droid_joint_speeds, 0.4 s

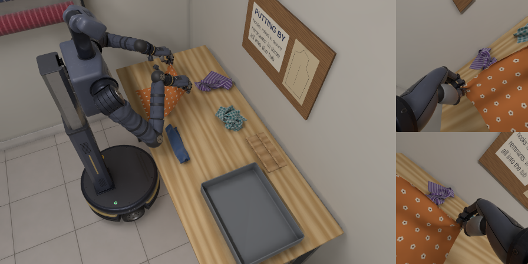R joints 25 12 -44 125 -10 -97 42, 495 -51 158, 26 0 -97, 97 1 26, 0, tips 14 53 119, 22 54 125, 4 58 126, -12 50 121, -28 52 109. L joints 31 50 -45 133 16 -80 57, 495 188 157, 25 -1 -97, -97 5 -25, 0, tips 15 -50 120, 23 -59 125, 4 -52 123, -12 -51 121, -27 -53 110. Torso joints 700. Base. Camera 7 -1225 1414, 27 55 -79, 90 -43 1

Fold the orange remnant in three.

[0.60, 0.01, 0.05, -0.39, 0.65, -0.24, 0.10, 1.00, 0.000, 0.000, 0.000, 0.000, 0.000, 0.000, 0.000, 0.000, 0.000, 0.000, 0.000, 0.000, 0.000, 0.000, 0.000, 0.49, -0.23, 0.08, -0.42, 0.58, -0.28, -0.31, 1.00, 0.000, 0.000, 0.000, 0.000, 0.000, 0.000, 0.000, 0.000, 0.000, 0.000, 0.000, 0.000, 0.000, 0.000, 0.000, -0.001, 0.000, 0.000, 0.000]
